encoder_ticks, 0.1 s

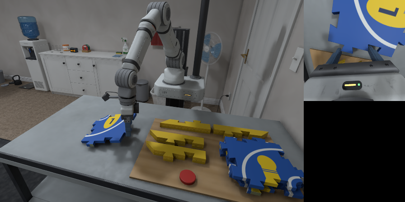R joints 10 43 90 0 47 -119, 650 -106 74, 1 0 -100, -95 -32 -1, 84. Torso joints 531. Base. Camera 1198 147 502, -86 -24 -45, -27 96 0
2163,2533,3073,2046,2580,696,84,531,0,0,2048

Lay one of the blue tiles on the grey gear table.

2147,2571,3089,2047,2531,712,73,532,0,0,2048
